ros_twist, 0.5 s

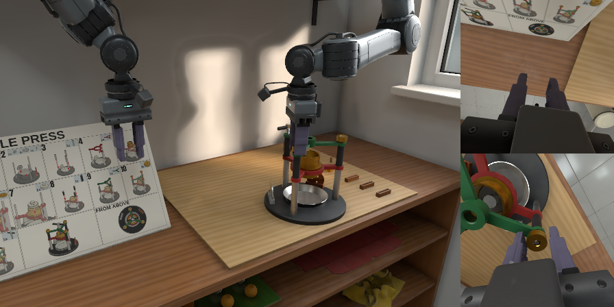R 33 -2 210, 0 0 -100, -89 45 0, 34. L 141 379 237, 0 0 -100, 0 -100 0, 30. Base. Camera -580 556 505, 80 -48 -36, -51 -86 -1

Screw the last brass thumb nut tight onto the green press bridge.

right_twist: {linear: {x: 0.005, y: -0.006, z: 0.043}, angular: {x: 0.00, y: 0.00, z: 1.03}}
right_gripper: {position: 0.034}
left_twist: {linear: {x: 0.000, y: 0.000, z: 0.000}, angular: {x: 0.00, y: 0.00, z: 0.00}}
left_gripper: {position: 0.030}
cmd_vel: {linear: {x: 0.000, y: 0.000}, angular: {z: 0.000}}
